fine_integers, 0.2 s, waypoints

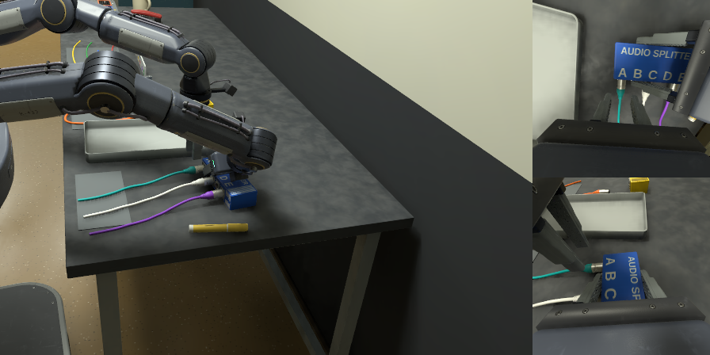R 633 -197 33, -4 77 -64, 100 5 0, 67. L 571 -167 76, -1 0 -100, 4 -100 0, 34. Camera 246 -1177 644, 40 76 -51, 91 -41 10
63301,-19747,3258,-16547,-17318,-7748,6689,57076,-16688,7583,-31396,-622,93,3404

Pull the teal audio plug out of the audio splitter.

63233,-19836,3254,-16546,-17324,-7774,5686,57112,-16710,5993,-31400,-623,84,3404
